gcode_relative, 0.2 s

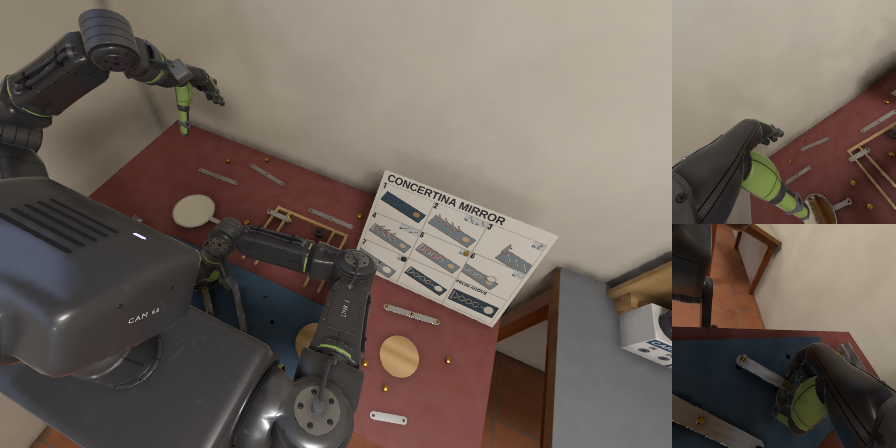R 205 182 29, -1 0 -100, -71 71 1, 4, tips 17 32 106, 19 59 108, 7 44 67, -10 41 59, -22 41 54. L 457 253 384, 0 0 -100, -100 0 0, 96, tips 15 12 123, 21 -106 124, 4 -106 125, -13 -107 122, -28 -104 102. Base. Camera 48 -221 838, 52 18 -84, 41 -91 6

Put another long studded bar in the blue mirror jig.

T1 G91 G1 X1.1 Y0.1 Z-4.5 A-1.5 B1.5 C-1.0 S1.3
